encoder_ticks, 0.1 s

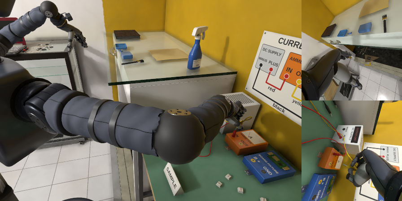R joints 13 99 -30 90 49 -25 -4, 515 -688 155, 24 -71 -66, 95 33 -1, 1, tips 20 33 107, 19 54 109, 7 45 62, -10 43 56, -22 42 51. L joints 100 49 -67 108 74 -97 54, 538 207 338, 0 0 -100, -100 0 0, 96, tips 15 12 123, 21 -106 124, 4 -106 125, -13 -107 122, -28 -104 102. Torso joints 703. Camera -150 -615 599, 76 39 -52, 47 -88 2
2192,3171,1702,3078,2610,1768,2007,1,20,33,107,19,54,109,7,45,62,-10,43,56,-22,42,51,3182,2602,1290,3273,2886,942,2666,96,15,12,123,21,-106,124,4,-106,125,-13,-107,122,-28,-104,102,703

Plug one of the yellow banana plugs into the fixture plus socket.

2284,3164,1542,3055,2323,1803,2243,0,20,41,102,21,43,103,7,45,63,-10,42,57,-22,42,51,3181,2602,1290,3273,2886,942,2666,96,15,12,123,21,-106,124,4,-106,125,-13,-107,122,-28,-104,102,703
